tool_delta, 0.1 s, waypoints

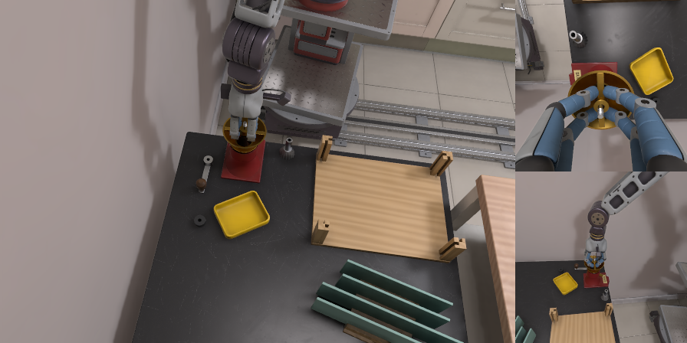R 14 776 590, 0 100 0, -12 0 -99, 5, tips 18 -10 146, 18 11 146, -18 11 147, -18 -10 147. Base. Camera 929, 5 85 52, 100 -6 0

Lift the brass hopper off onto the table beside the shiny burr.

R500501439500500500495t500511495i500484493m500484493r500519491 B500500500
